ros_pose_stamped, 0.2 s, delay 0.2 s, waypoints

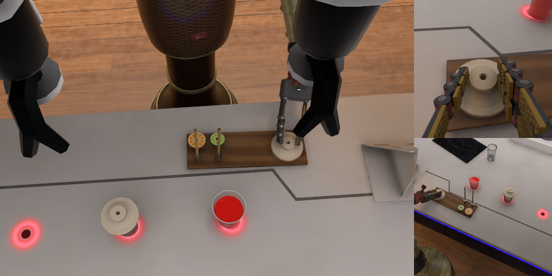R 678 165 975, 76 -34 -55, -35 -93 10, 42. Camera 1152 -216 2049, -45 11 -89, 27 96 -2
pose: {position: {x: 0.6779, y: 0.1651, z: 0.9753}, orientation: {x: 0.872, y: -0.133, z: 0.455, w: 0.127}}
gripper: {position: 0.0422}

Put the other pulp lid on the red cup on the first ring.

pose: {position: {x: 0.6783, y: 0.1650, z: 0.9799}, orientation: {x: 0.870, y: -0.133, z: 0.459, w: 0.124}}
gripper: {position: 0.0384}
